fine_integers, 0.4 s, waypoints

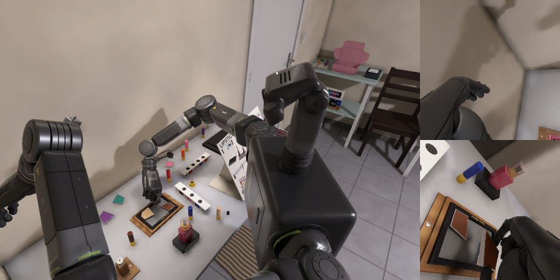R 425 -293 910, 30 17 -94, -49 87 0, 21, tips 17 22 106, 17 71 108, 6 45 62, -10 42 56, -22 42 51. L 559 71 1297, 0 0 -100, -100 0 0, 96, tips 15 12 123, 21 -106 124, 4 -106 125, -13 -107 122, -28 -104 102. Base. Camera 210 424 1732, -4 -81 -58, -100 4 1
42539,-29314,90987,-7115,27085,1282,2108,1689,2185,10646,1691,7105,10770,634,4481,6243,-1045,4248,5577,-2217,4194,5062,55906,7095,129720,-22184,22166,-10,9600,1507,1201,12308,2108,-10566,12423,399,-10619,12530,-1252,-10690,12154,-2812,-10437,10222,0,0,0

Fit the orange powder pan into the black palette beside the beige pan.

42103,-27948,88080,-8686,26617,1520,616,1744,2777,10529,1798,6425,10552,634,4484,6234,-1065,4271,5550,-2179,4191,5058,55881,7050,129724,-22188,22170,-10,9600,1507,1201,12308,2108,-10566,12424,399,-10619,12530,-1252,-10690,12154,-2812,-10437,10222,4,5,2
